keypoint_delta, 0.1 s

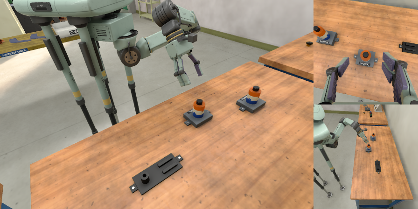R 112 329 552, 38 83 -40, -73 0 -69, 81. Camera 519, -5 63 77, 100 7 0

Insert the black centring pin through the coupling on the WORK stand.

done
